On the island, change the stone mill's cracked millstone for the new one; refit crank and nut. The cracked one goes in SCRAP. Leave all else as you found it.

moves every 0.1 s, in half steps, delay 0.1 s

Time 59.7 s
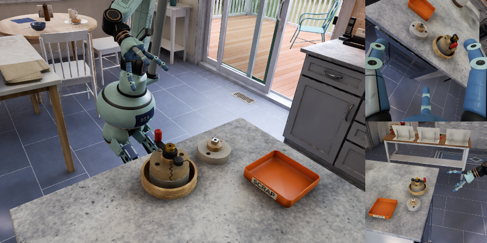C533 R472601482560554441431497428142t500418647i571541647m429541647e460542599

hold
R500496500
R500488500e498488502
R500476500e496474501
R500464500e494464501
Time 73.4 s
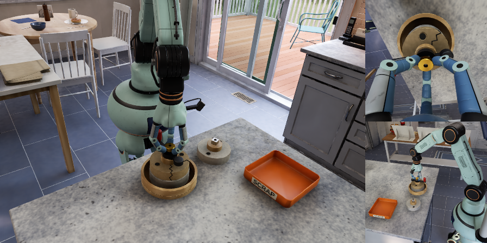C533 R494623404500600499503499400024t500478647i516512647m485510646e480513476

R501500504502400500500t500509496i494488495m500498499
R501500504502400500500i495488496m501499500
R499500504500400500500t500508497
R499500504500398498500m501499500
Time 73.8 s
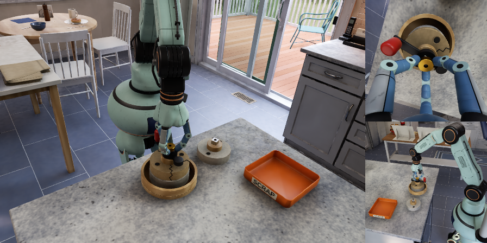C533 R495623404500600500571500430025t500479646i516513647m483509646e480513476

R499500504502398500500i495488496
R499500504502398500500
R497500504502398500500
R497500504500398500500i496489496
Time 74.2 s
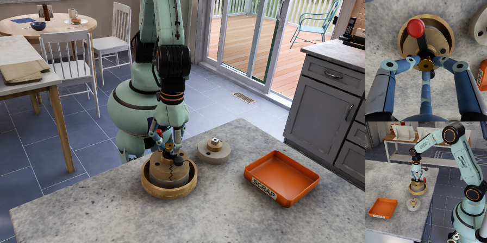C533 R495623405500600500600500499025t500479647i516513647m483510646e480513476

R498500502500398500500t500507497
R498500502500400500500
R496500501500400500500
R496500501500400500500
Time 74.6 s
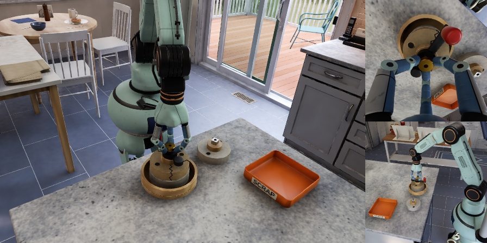C533 R495623405500600500573500569025t500479646i516513647m483510646e480513476

R496500501502398500500
R498500500502404500500m503500498
R500500500500440500500i493493497m506500498
Ri494494497
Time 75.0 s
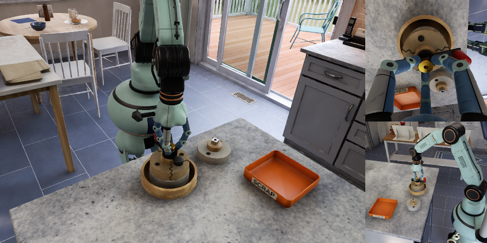C533 R494623405500600501510499599025t500480646i517509646m481510647e480513476

hold
hold
Rt500503499i497497498m503499499
R500500500500502500500t500499500i499500500m500499500
R500500500500504500500t500498500i502501500m498501500
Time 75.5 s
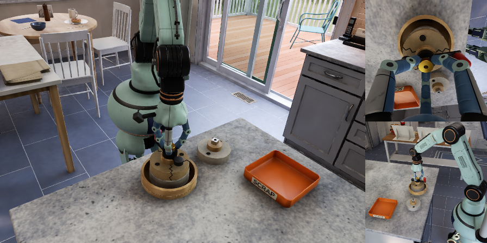C533 R495623405500600500507500600025t500479646i518509646m481510646e480513476

R500500500500512500500t500496500i504502500m496502500
R500500500500546500500
R500500500500584500500i503502500m498502500
R500500500500602500500t500499500i502502500
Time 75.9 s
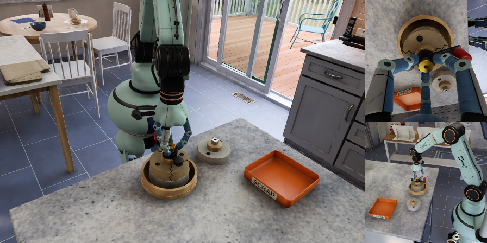C533 R495623405500600500532500595033t500475646i521511647m478511647e480513476

R500500500500606502500t500499500m500501500
R500498500500606502500
R500498500500606500500
R500500500500606500500
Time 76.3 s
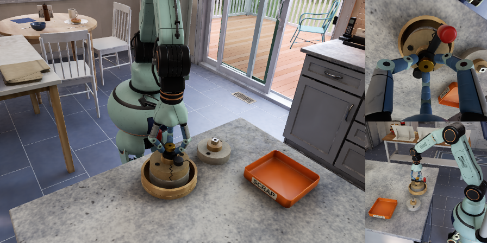C533 R495623405500600500590500543035t500474646i523513647m477512647e480513476

R500500500500604500500
R500500500500606500500
R500500500500608502500
R500500500500606502500
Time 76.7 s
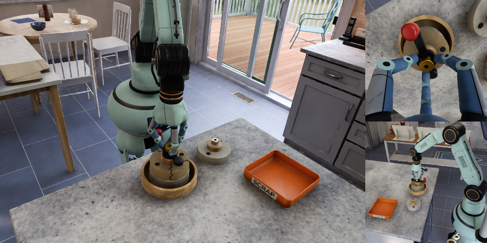C533 R494623405500600500594500465036t500474646i523513647m477512647e480513476

R500500500500604500500
R500500500500604500500
R500500500500608500500
R500500500500606500500
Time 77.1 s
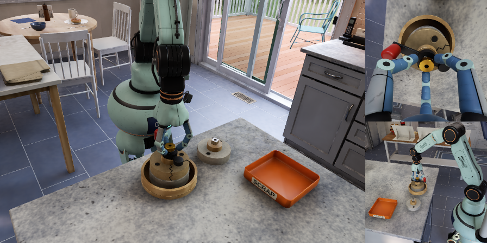C533 R495623405500600500540500409036t500474646i523513647m477512647e480513476

R500500500500606500500
R500500500500606502500
R500500500500606502500
R500500500498606500500
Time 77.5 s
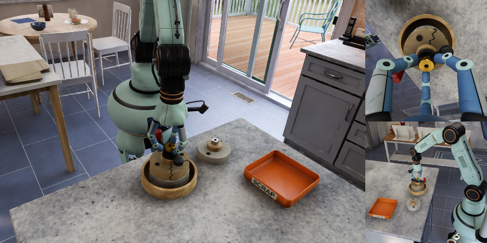C533 R495623405500600500462500408036t500474646i523513647m477512647e480513476

R500500500498606500500
R500500500500606500500
R500500500500606500500
R500500500500604502500
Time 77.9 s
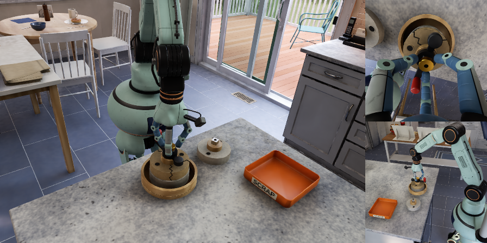C533 R495623405500600500407500464036t500474646i523513647m477512647e480513476

R500500500500604502500
R500500500500604500500
R500500500500606500500
R500500500500606500500
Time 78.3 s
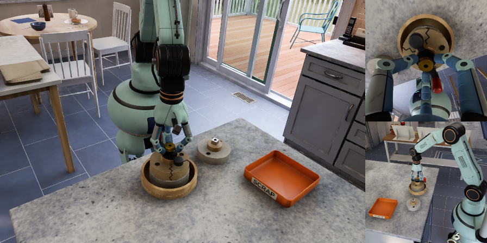C533 R495623405500600500409500541036t500474646i523513647m477512647e480513476

R500500500500600502500t500505500i496498500m505498500
R500500500500572502500
R500500500500540500500i496498500
R500500500500518500500t500500501i495498500m505497500
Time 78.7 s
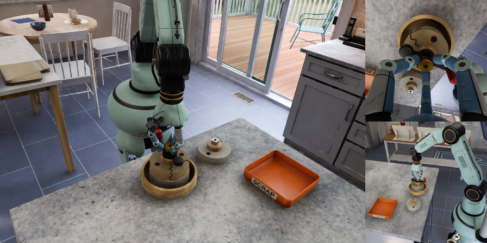C533 R495623405500600500451500587029t500478647i520511647m481511647e480513476

R500500500500500500500t500499500i496498500m500499500
R500500500500456500500i495498500
R500500500500414500500t500505498i496498498m505497497
R500500500500394500500t500509497i492495495m511495495
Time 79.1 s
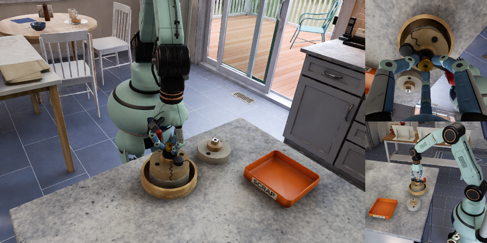C533 R494623405500600500444500583028t500477647i517511647m481510647e480513476

R502500500500392498500t500512495i489490493m514493493
R500500500500392498500m513493494
R500500500500392500500
R500500500500392500500m511493495
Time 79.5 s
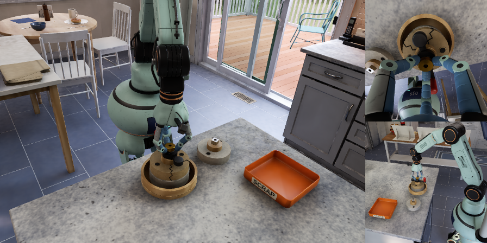C533 R494623405500600500400500506024t500479646i516512646m484510646e480513476

R502500500500392498500i490489494
R502498500500392498500
R500500500500392500500
R502500502500392500500
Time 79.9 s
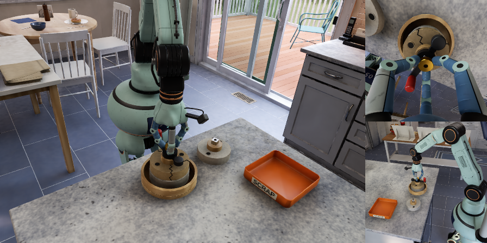C533 R494623405500600500428500431024t500479646i516512646m484510646e480513476

R502500502502392500500
R500500502502392500500
R500500502500392500500
R500500502500390498500t500510496i491488493
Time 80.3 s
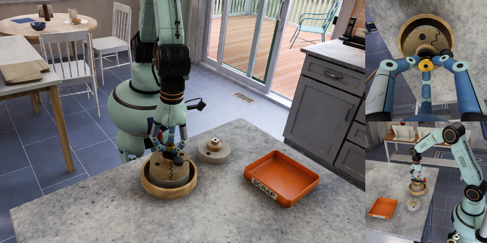C533 R495623405500600500501500400024t500479646i516512647m484510646e480513476

R500500502502392498500
R499500504502390500500
R499498504500392500500
R499498504500392500500
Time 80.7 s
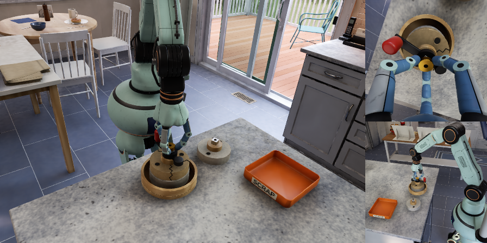C533 R495623405500600500574500433024t500479646i517511646m484510646e480513476

R497500504500392500500
R498500502502392500500
R498498502502390500500
R498498502500392500500
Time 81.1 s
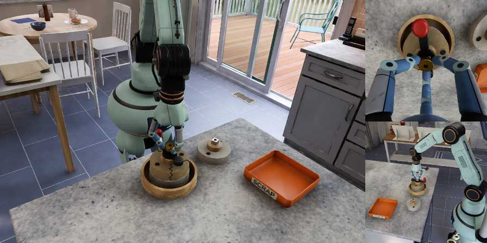C533 R495623405500600500600500509024t500479646i517511646m484510646e480513476

R498500502500392500500
R498500502500392500500
R496498501500390500500
R496498499500390500500
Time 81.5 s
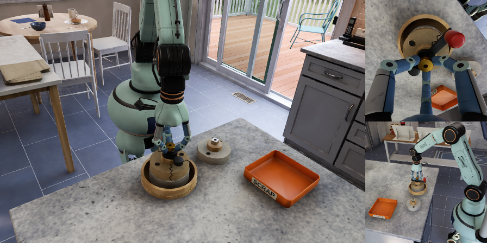C533 R495623405500600500561500579024t500479646i517511646m484510646e480513476

R498500500500400500500
R498500500500438500500
hold
Rt500511496i490488494m510493495
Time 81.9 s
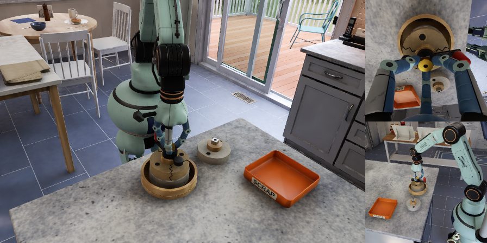C533 R495623405500600500507500600024t500479646i517511646m484510646e480513476

R498500500500500500500
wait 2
R498500498500502500500t500509497i492492496m507495497
R498500498500504500500t500503499i498497499m503498499
Rt500499500i501500500m499500500
R498500500500510500500t500496500i503501500m497501500
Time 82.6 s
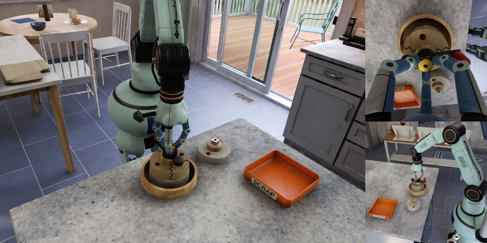C533 R495623405501600500508500600025t500478647i517511646m483510647e480513476

R498500500500548502500t500496500i504501500m497502500
R498500500500586502500
R500500500500604500500
R500500500500606500500
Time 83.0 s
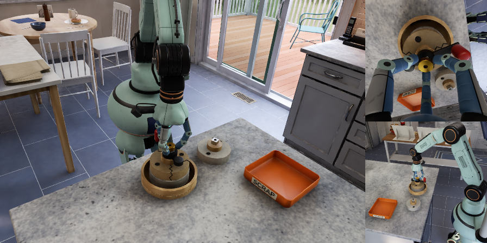C533 R494623405500600500541500591033t500474647i520513647m480512647e480513477

R500500500500604500500
R502500500500604500500
R500500500500606500500m498500500
R500500500500608500500i501500500
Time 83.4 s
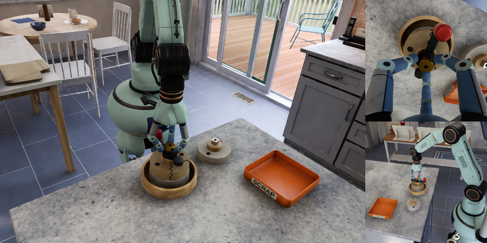C533 R495623405500600500594500535034t500474647i521513647m480513647e480513477

R500500500500606500500
R500500500500606500500
R500500500500606500500
R500500500500604500500
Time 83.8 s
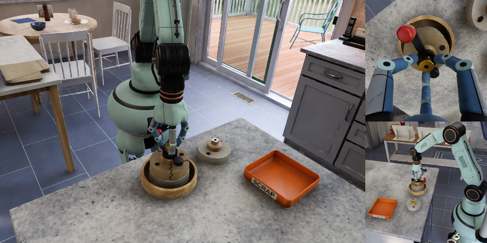C533 R495623405500600500590500456035t500474647i522513647m478512647e480513477

R500500500500606500500
R500500500500606500500
R500500500500606500500
R500500500500606500500
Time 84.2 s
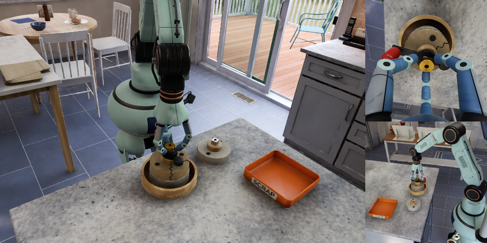C533 R495623405500600500531500405035t500474647i522513647m478512647e480513477

R500500500500606500500
R500500500500608500500
R500500500500604500500
R500500500500604500500
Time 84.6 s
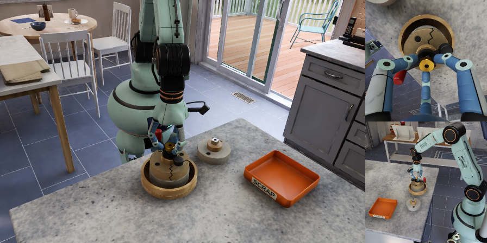C533 R495623405500600500452500412035t500474647i522513647m478512647e480513477

R500500500500606502500
R500500500500606502500
R500500500500606500500
R500500500500606500500
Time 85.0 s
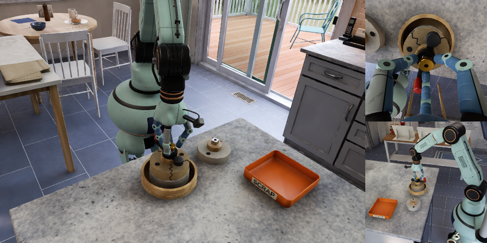C533 R495623405500600500404500473035t500474647i522513647m478512647e480513476

R500500500500606502500
R500500500500604502500
R500500500498606500500
R500500500498600500500t500506500i495497500m505497500
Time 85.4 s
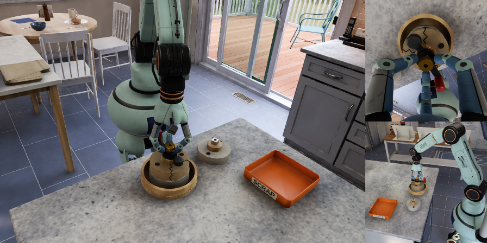C533 R495623405500600500414499550035t500474647i522513647m478512647e480513476

R500500500500572500500
R500500500500540500500t500506500m505497500
R500500500500520500500t500501500i495497500m505497500
R500500500500500500500t500504498i496498498m504498498
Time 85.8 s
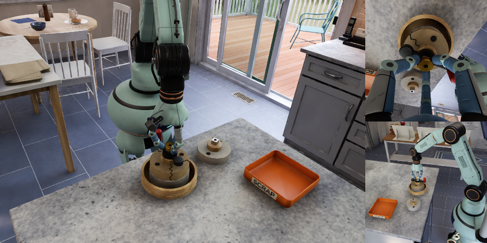C533 R495623405500600500451500587027t500478647i519511647m481511647e480513477

R500502500500456500500t500508497i492496496m508495496
R500502500500414500500t500512495i487493493m512493493
R500500500500394500500i488492493m513493493
R500500500500390500500
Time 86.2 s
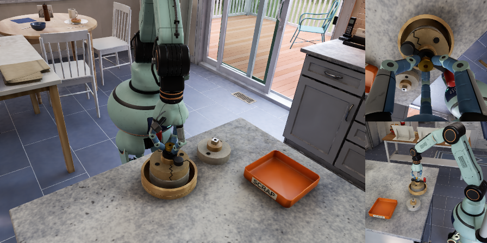C533 R495623405500600500429500571024t500479647i517511647m482509647e480513476

R500500500500392500500
R500498500500392500500m513494494
R500498500500392500500i489491494
R500500502500392500500
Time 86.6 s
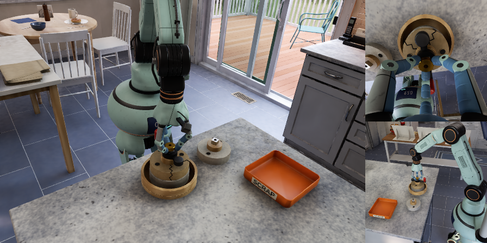C533 R495623405500600500400500495024t500480647i517511646m483509646e480513476

R500500502502390500500
R500498500502392500500
R500500500500392498500
R500500502500392498500
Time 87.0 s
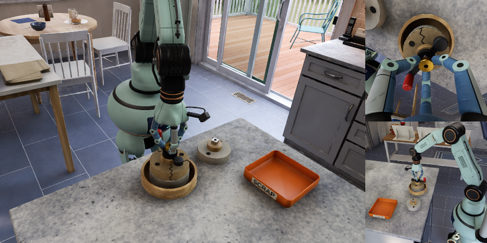C533 R495623405499600500435500424024t500480647i517510646m483510646e480513476

R500498502500390500500
R500500500500392500500
R500500502500392500500
R500498502500390500500
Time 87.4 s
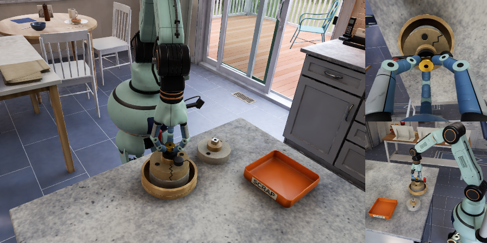C533 R495623405500600500511500401024t500480647i517510646m483510646e480513477

R500500502502390500500
R500500502502390500500
R500500502500392500500
R500498502500392500500
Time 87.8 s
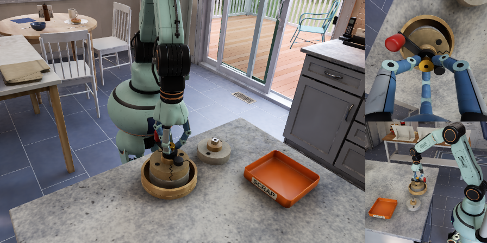C533 R495623405500600500581500441024t500480647i517511646m483510647e480513476

R500498502500392500500
R500500502502392500500
R500500502502392500500
R500500500500390500500
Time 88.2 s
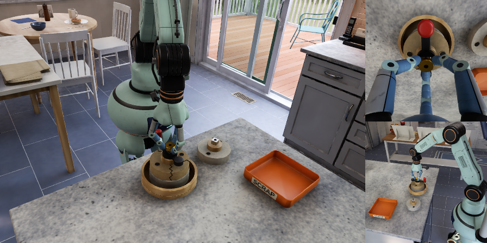C533 R495623405500600500598500519024t500480647i517511646m483510647e480513477

R498498502500392498500
R498498502500392500500
R500500500500390500500
R500500500500398500500
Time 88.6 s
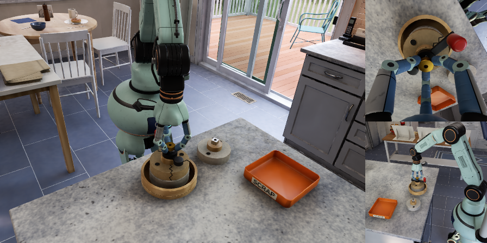C533 R495623405500600500553500585024t500480647i517511646m482510647e480513477

R498500500500438500500
R500500500500478500500
hold
hold
